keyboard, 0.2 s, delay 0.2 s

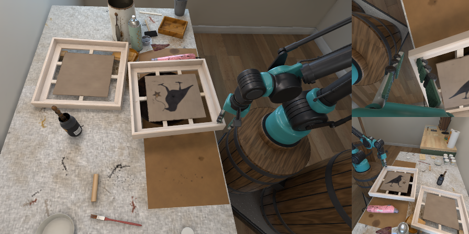R 273 710 388, -1 100 0, -92 -1 39, 35. Camera 1576, 8 87 49, 100 -9 0

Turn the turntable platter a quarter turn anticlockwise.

> d7 w17 q4 x1
